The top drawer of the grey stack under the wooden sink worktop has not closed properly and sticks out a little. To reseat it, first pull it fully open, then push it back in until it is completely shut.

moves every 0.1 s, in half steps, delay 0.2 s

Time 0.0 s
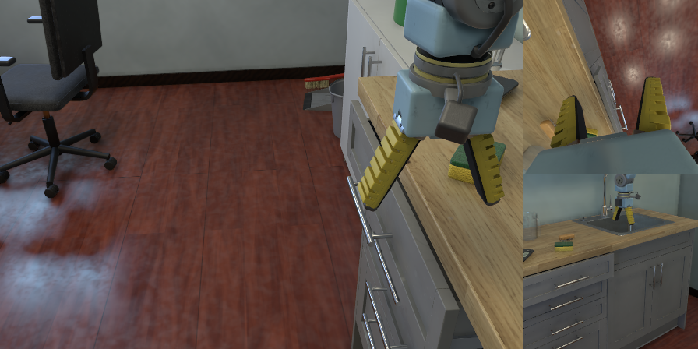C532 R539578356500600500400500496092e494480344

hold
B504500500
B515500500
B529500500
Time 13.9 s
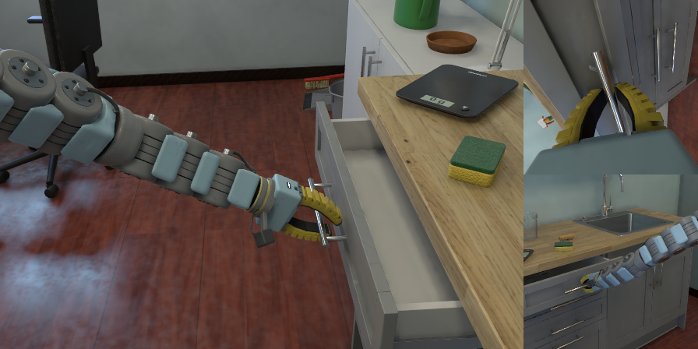C532 R529643429587549505451587497017e432576406

R556500506
R552498504
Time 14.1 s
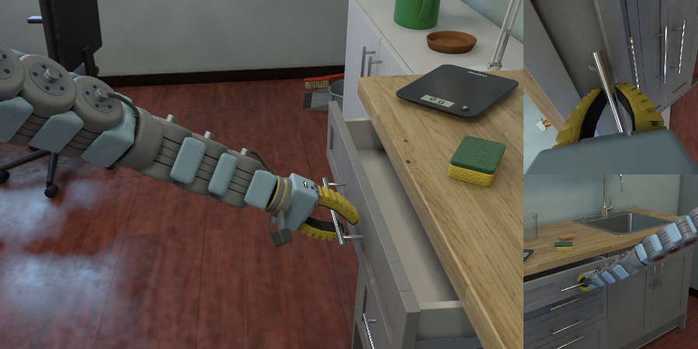C532 R534643429587549505451587497018e436576406

R548498505
R547500503
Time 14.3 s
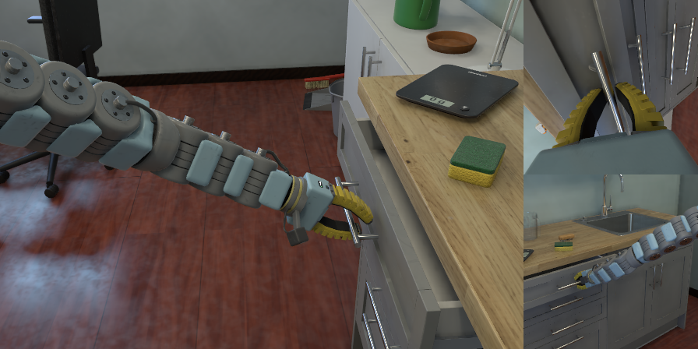C532 R541643430587549506451587497018e445578403

R545500505501498502500e546500493
R545500505e546496499
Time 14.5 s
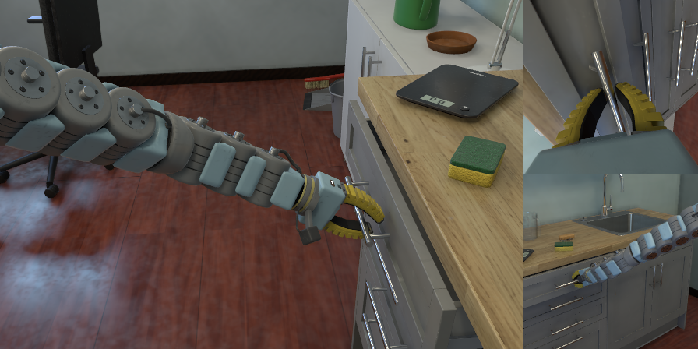C532 R546643430587549505451587498018e450579401

R541498506
R535500505
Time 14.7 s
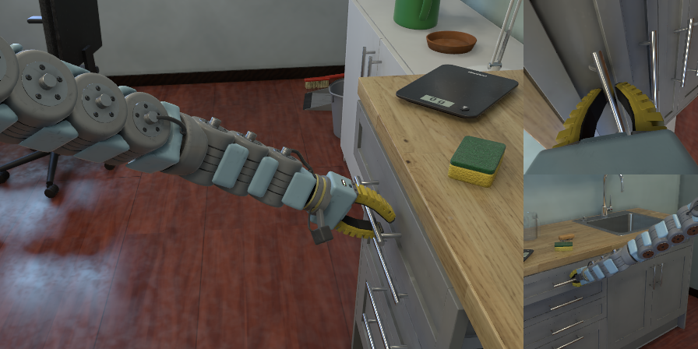C532 R550643430587550506450587497018e452579401

R528500503
R524498504
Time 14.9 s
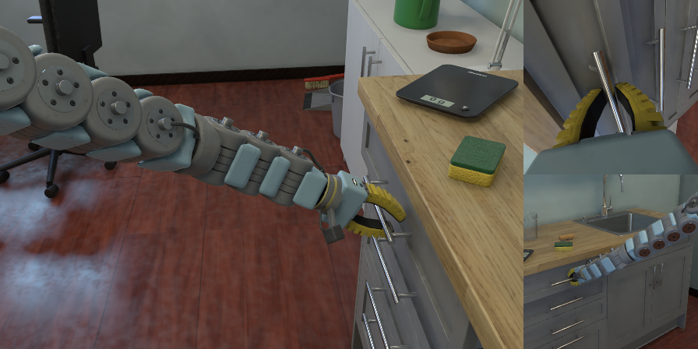C532 R555643430587550506450587498018e459579400

R521500504
R520500502
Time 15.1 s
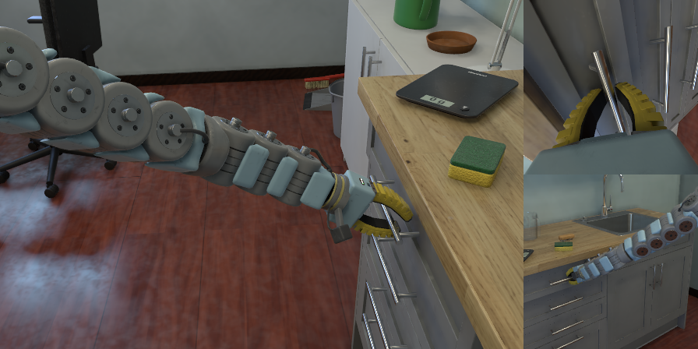C532 R557643430587550506450587498018e461580400

R516502500
R515500503
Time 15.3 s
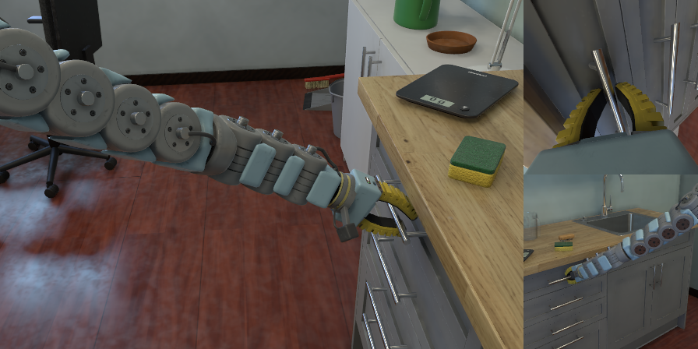C532 R560643430587550506450587497018e464579400

hold
hold
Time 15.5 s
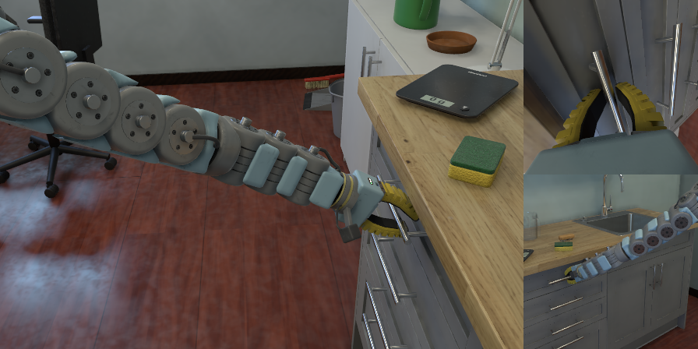C532 R560643430587550506450587497019e464579400

hold
R501498502500500503524
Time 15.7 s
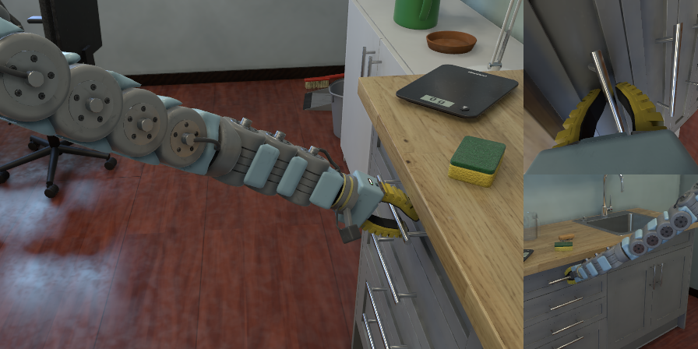C532 R560643430587549506451587498019e465580400

R490496500501500502529
R479490499500498500500e470510486
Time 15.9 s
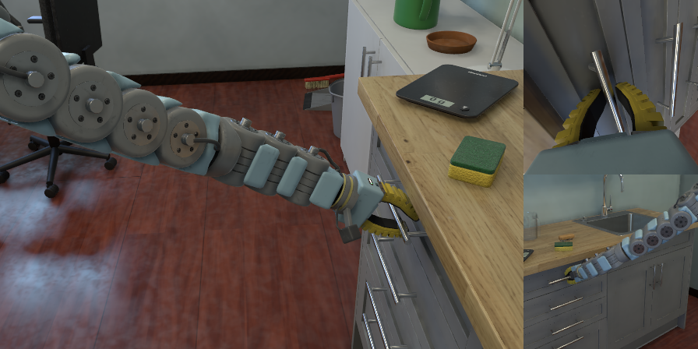C532 R560643430587550505450587498021e464580400

R475482497500498500528e468516470
R462480498500500500500e466526458
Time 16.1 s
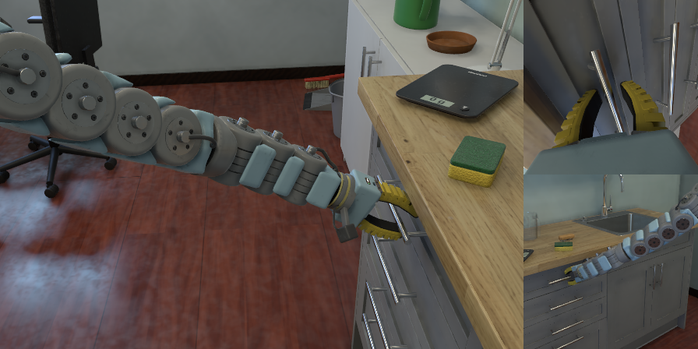C532 R558642431587550506451587498044e463580400

R452478501e463526448
R445480499500500500527e470520447
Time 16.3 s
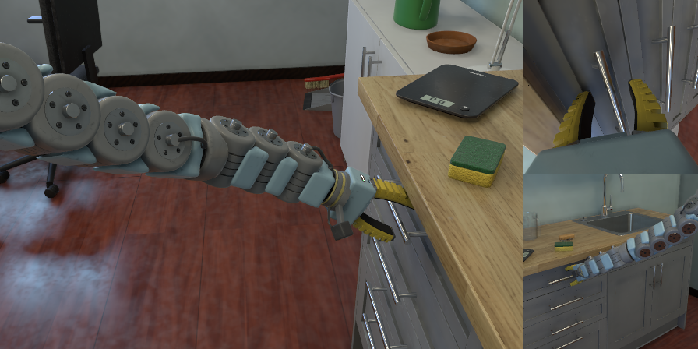C532 R554640430587550506450587498065e457583394

R439482498e473516447
R433484500e472514450
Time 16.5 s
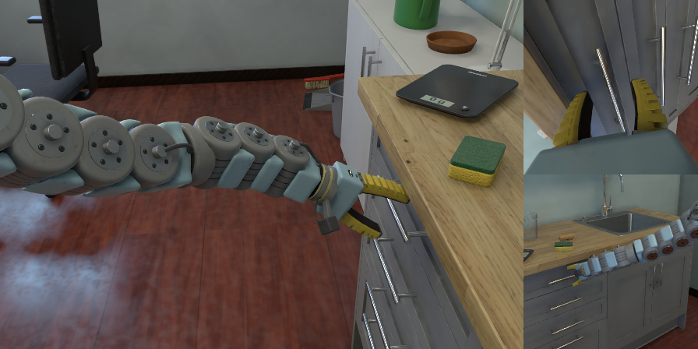C532 R548637430586550506450586498076e454585388

R432488499499500498500e473512457
R445490499
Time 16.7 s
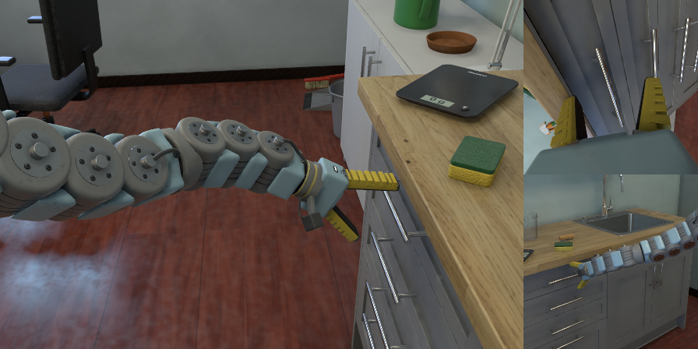C532 R540635430586550506450586498092e451587382

R461496496
R482498500
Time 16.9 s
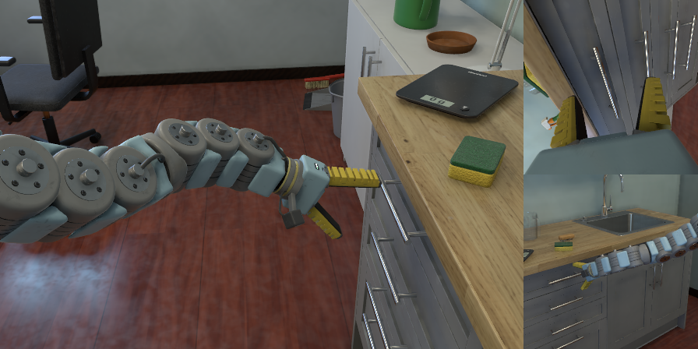C532 R535635429586550506450586497092e450588380

hold
hold
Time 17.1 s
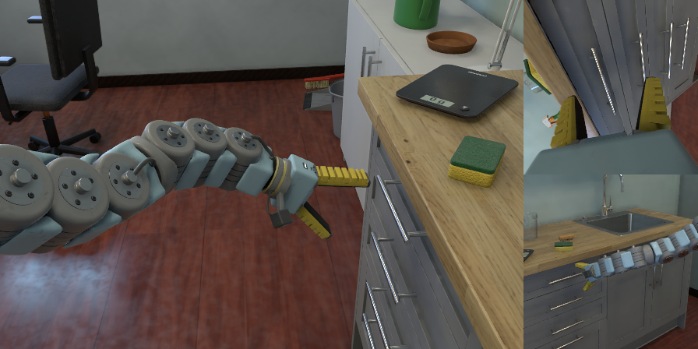C532 R532634429586550506450587498092e448589377

hold
hold
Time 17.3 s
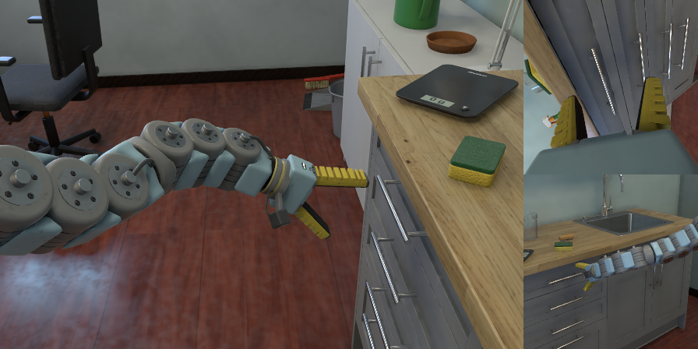C532 R532634429587550506450587498092e448589377

hold
hold
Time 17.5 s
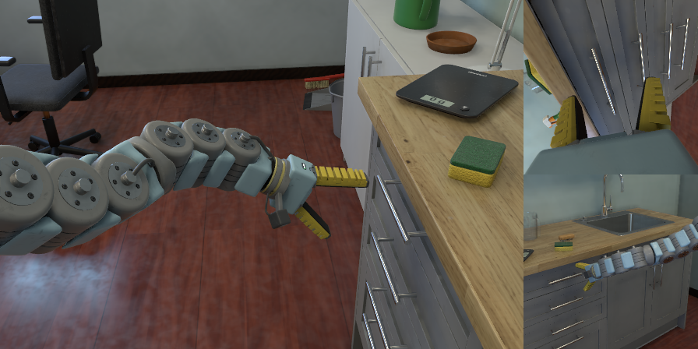C532 R532634429587550506450587498092e448589377

hold
hold
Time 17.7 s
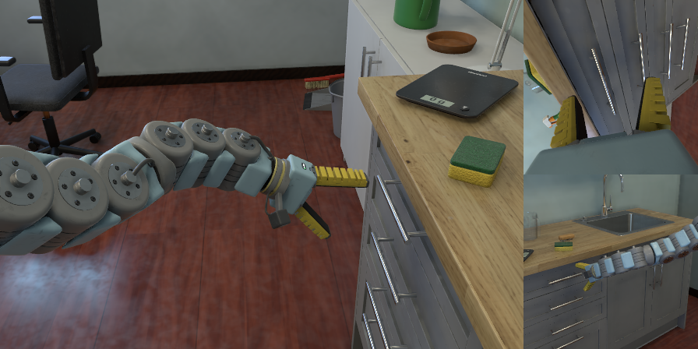C532 R532634429587550506450587498092e448589377

hold
hold
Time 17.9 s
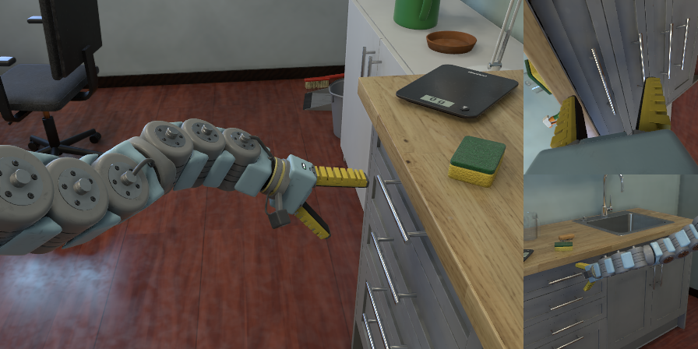C532 R532634429587550506450587498092e448589377

done
